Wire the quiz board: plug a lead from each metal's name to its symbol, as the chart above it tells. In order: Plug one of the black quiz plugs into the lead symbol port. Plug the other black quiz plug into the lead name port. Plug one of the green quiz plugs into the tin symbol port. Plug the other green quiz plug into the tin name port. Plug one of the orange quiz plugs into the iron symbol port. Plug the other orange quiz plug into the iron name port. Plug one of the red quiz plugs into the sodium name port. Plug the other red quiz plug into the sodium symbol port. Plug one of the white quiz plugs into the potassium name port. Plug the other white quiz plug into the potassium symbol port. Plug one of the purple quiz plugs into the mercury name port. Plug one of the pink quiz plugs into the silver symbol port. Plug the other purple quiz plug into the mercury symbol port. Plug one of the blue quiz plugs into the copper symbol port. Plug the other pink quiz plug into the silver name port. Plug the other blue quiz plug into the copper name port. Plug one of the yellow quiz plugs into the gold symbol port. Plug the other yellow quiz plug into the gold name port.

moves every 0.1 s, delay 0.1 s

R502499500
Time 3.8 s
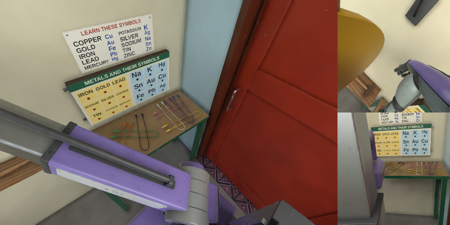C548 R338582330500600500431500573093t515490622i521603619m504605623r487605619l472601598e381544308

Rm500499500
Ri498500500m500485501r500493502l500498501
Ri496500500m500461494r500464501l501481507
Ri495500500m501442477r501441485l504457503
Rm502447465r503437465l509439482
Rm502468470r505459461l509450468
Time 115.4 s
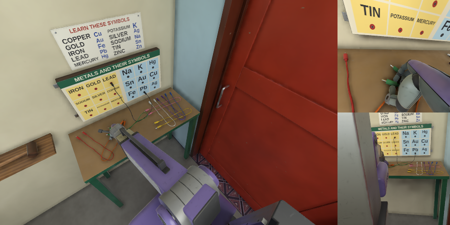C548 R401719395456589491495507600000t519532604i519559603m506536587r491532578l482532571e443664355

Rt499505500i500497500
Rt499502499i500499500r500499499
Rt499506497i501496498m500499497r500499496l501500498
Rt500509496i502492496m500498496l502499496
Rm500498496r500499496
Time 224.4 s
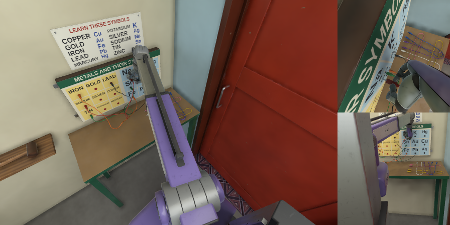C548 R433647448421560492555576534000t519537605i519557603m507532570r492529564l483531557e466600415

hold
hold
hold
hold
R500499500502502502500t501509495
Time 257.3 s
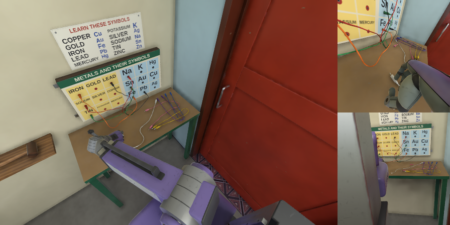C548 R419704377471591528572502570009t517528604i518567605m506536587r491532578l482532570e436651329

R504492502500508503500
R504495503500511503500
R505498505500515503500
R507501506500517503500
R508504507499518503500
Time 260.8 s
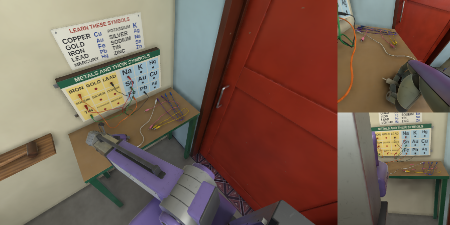C548 R424714384489589543599508509000t519536603i519557602m507533580r492530573l484531563e422660343

Rm500499496r500499496l501500496
R501503501m500499496r500499496
R501501501m500499496r500499496
R501497501m500500496r500499496l500500498
R501494501
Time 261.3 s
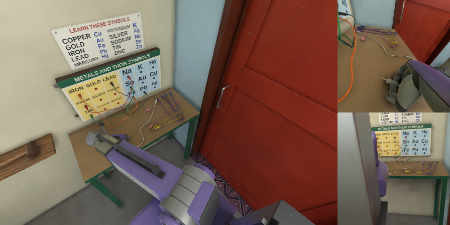C548 R424714384489590543599508509000t519537604i519558603m507532574r492529568l484531558e422660343

R501490500t500507496m500500497r500500496
R501487500t500504498i501495498m500500497
R501484500t500503498i501496498m500500499l500501501
R501482499501500502500r500501498
R502480498499498505500m500501502l500500502
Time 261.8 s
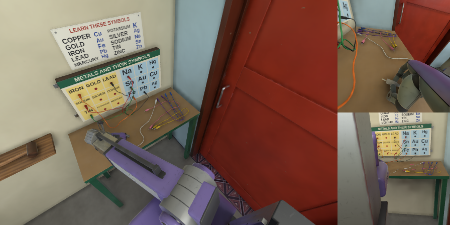C548 R426710385489590543599508509000t518536604i519558604m507532570r492528565l483531556e425656343

R502480498495496508500l500500502
R503481498491495511500
R502485499490494512500
R502487499490493512500
R501488499491493511500t500504498
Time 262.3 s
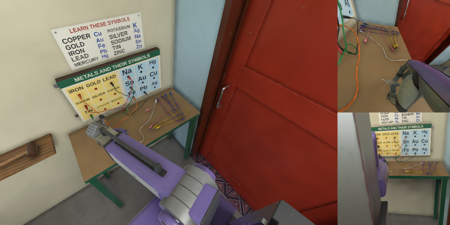C548 R426701383472591532596524515000t518536604i519558604m507533572r492529565l483531557e434644345

R501489499491493512500r499500499l501500502
R501489500492492512500
R501490501492492513500
R500491502493492513500
R498491504494492514500
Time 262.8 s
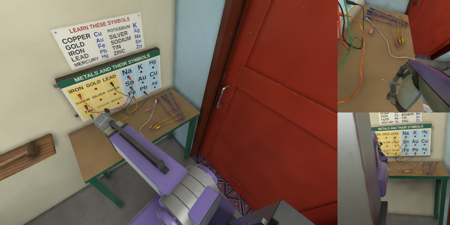C548 R425696382452587515587545521000t518536604i519558604m507533572r492529565l483531558e445637349

R497492506495492514500
R495493508495492514500t500505497i501495497
R493493510496492514500i501495498
R490493514497492514500t500504498
R488494518498492515500t500505497i501495497l501500501
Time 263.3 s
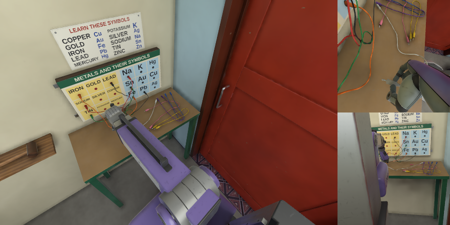C548 R414694385433574501572565526000t518536604i519558604m507533572r492529565l483531558e445636355

R485495523499493513500t500506497i501494497m500500499l501500500
R481495527500494511500t500507496i501493496r500500498
R478496531501496508500t501508495i501492495m500500498
R477497532t501509495i501491495r500500498l501500500
R478497532501500502500t501510495
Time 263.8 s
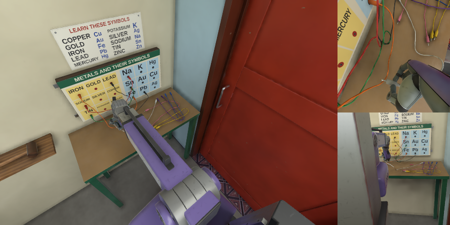C548 R405692397421561493556576532000t518536604i520558603m507533571r492529565l483531557e443637369

R478497532501500501500
R479498530
R481499526501500501500
R485499521
R489499516
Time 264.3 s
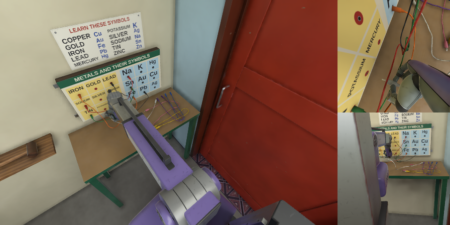C548 R395691411420560493555577533000t518536605i519557604m507533570r492529565l483531557e434637382

R494499510t500507496i501494497r500500498
R498499504t500505497i500496498
Rm500500501r500501499
R501499500l501500502
Rm500500502
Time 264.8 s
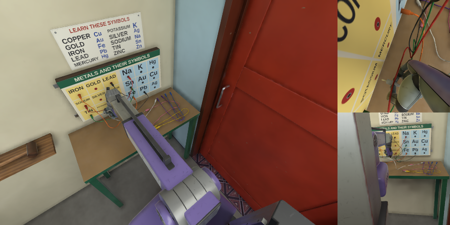C548 R393691415420560494555577533000t518536605i519558604m507533571r492529564l483531557e433637385

hold
hold
hold
hold
hold
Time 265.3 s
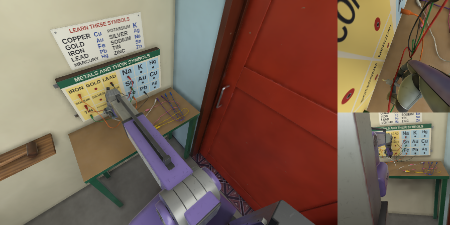C548 R392691415420560494555577533000t518536604i519558604m507533572r492529565l483531558e433637385

hold
hold
R497499503500501500500t500506497i501494497r499500499
R494498507500502499500t500507496i501493496
R494498508t501508496m500500499r499500498l501500500
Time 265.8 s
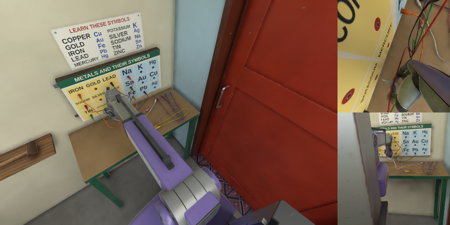C548 R392691416420560494555577533000t518536605i519558604m507533572r492529565l483531558e431637386

R496499506500501500500m500500498
R498499505
R498499504
hold
Rt501508495i502492495
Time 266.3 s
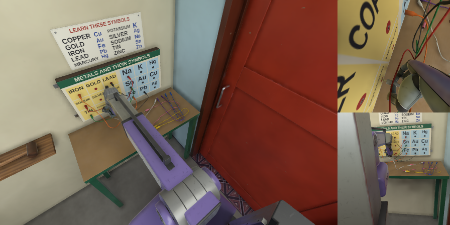C548 R390691419420560495556577532000t517536604i519558604m507533570r492529565l483531557e429637388

R500499501t501510494i502491494
Rt501511494i502490494
Rt502513493i502489493
Rt502514491i502488492
R501499499t503515490i503487491
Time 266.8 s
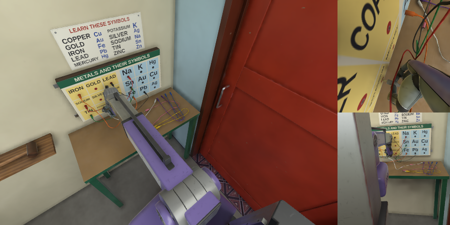C548 R390691419420560496556577532000t517537604i519557603m507533570r492529565l483530557e429637388

R503499496
R503499496
R503499497t502511493i501491495r500500498l500500499
Rt501507496i501495498m500500499
hold
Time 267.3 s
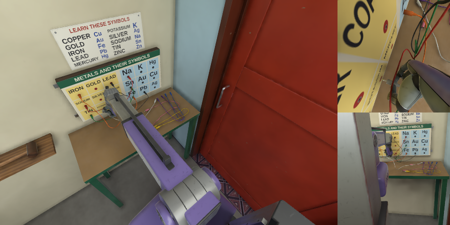C548 R390691418420560496556577532000t517537605i520556602m507533570r492529564l483530557e430637387

hold
Rt501508495l501501501
hold
R501498500
R502497500
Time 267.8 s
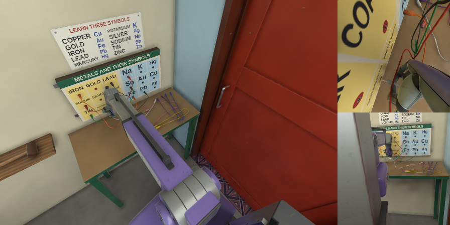C548 R391691418420560495556577532000t517537605i520557603m507533570r492529563l483531556e430637387

R501497501
R500498502
R498499504
R498499504
R499499503
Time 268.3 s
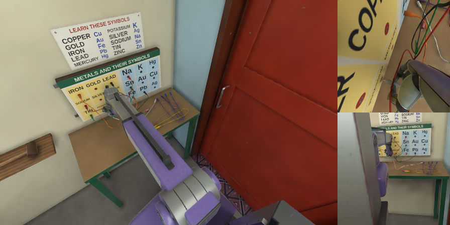C548 R390690419420560495556577532000t517537605i520557603m507533570r492529563l483531556e430637388

Ri501493496
Rt502510494i501491495l501500501
Rt503511493i502490494
Rt503513492i503489493
R500499500t503515490i503487492
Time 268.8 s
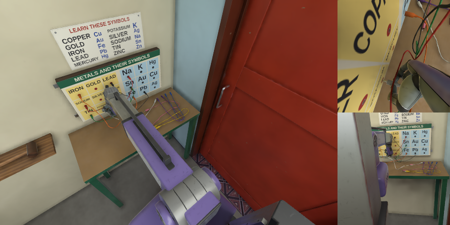C548 R390690419420560495556577532000t516537605i519557603m507533570r492529564l483531556e430637389

R502499497i503487492
R503499495
R503499496i503488493
Rt502511494i501492496l501500500
Rt502508495i501494497
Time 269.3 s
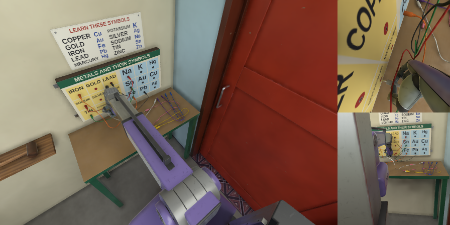C548 R391690418420560496556577532000t516537605i519556603m507533570r492529564l483531556e430637387

hold
hold
R501502500
R500505500
R499504501
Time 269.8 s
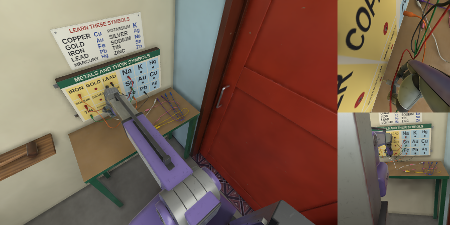C548 R391691418420560495556577532000t517537605i519557603m507533570r492529563l483531556e430637387

R498501502
R498500503
R498499503
hold
hold
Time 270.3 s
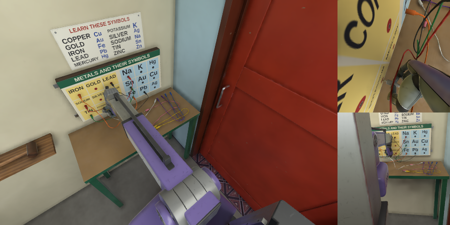C548 R389692419420560495556577532000t517537605i519557603m507533570r492529563l483531556e429638389

hold
hold
R501499500500504500500
R500498500501508499500
R500497500501510499500
R500496501501509499500
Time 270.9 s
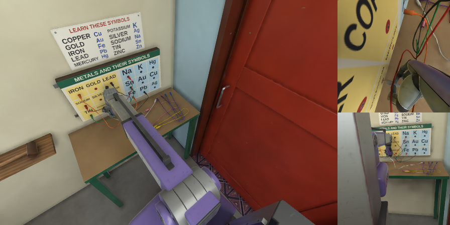C548 R389691419420561501558576529000t516536605i519557603m507533570r492529563l483531556e428638387

R500497501501506500500
Rt502509494
R501499500500501500500t503511493i502492495
Rt503512492i502490494
Rt503514491i502489493
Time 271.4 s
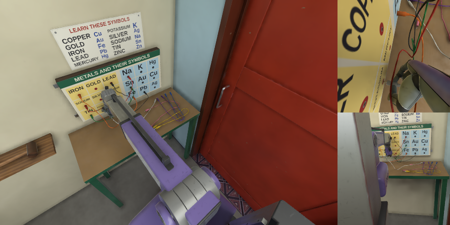C548 R389691420421561507561576525000t516536605i520556603m507533570r492529563l483531556e427637385

Rt503516490i501487492
R500499501t503516489
R499499502t503513492i501491494
Rt503511493i500492495
R499499502t503512492i501491494
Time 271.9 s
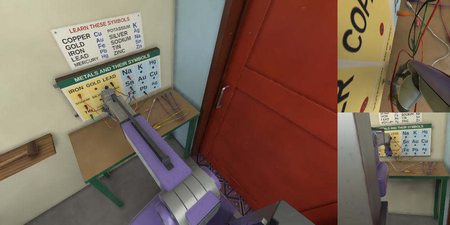C548 R389691420421561507561576525000t515537605i519556603m507533570r492529563l483531556e427637386

R499500502t503514491i502490493
Rt504515490i502488492
Rt504516489i499488492
hold
Rt506518488i502485490l500500501
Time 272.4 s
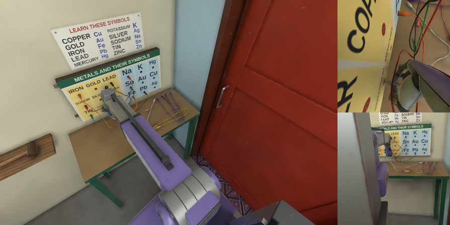C548 R389691420421561507561576525000t514537605i520556603m507533570r492529563l483531556e427637386

Rt506521484i503482485
Rt506522484
R500500502i504481485l501500501
R498500504
R497500506
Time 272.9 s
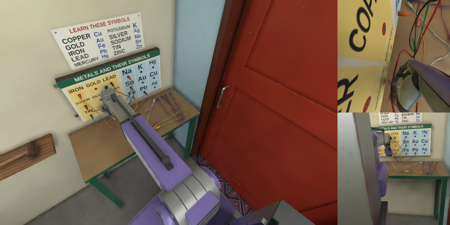C548 R395689421421561506560576526000t514537605i520556603m507533570r492529563l483531556e434636387

R497500506
R496500506
R495500507
R494500507
R494501508
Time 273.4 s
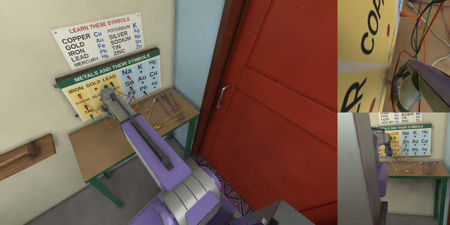C548 R390692426421561507561575525000t513538604i519556604m507533570r492529563l483531557e428639392

hold
hold
R496500504
hold
hold
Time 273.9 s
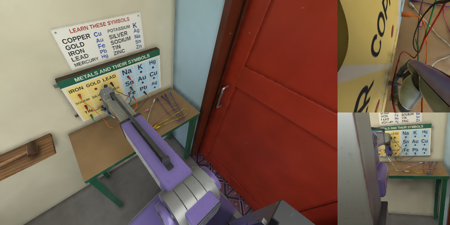C548 R390693427421561507561575525000t512538604i519556604m507533570r492529563l483531557e427639393

R499500501
R501499499m500500501
R502499498t507516489i503487489m500500504r499500503l501500503
Rt505504496i500499497m500501511r500499506l500500504
Rt504495500i498508501m499502511r499501508l500500510
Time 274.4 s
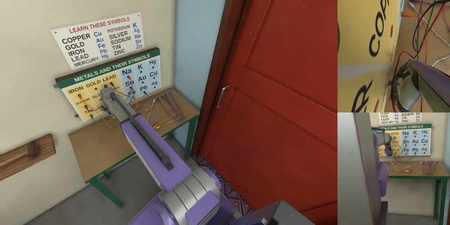C548 R387691423421561507561576525000t513538605i519556603m507532572r492529565l483531558e425637388

R501499500t503492501i498509502l499501511
Rt503491502i499509503r500501505
Rt501495500i499504501m500501503r500501503
Rt501499499i500501500m500501503r500501503
R502498500t500499499i500501500m500501503r499501503l501501502
